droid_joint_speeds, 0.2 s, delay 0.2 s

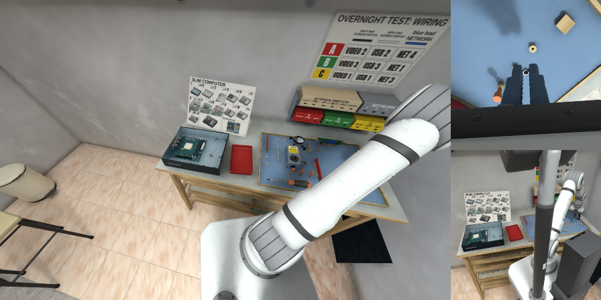R joints 66 39 92 0 49 -2, 294 -536 927, 0 0 -100, -90 -44 0, 8. Torso joints 505. Base. Camera 0 140 1536, 64 -8 -76, -12 -99 0

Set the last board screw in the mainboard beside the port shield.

[-0.34, -0.32, 0.48, 0.02, -0.14, -0.15, 1.00, 0.000, 0.000, 0.000, 0.00]
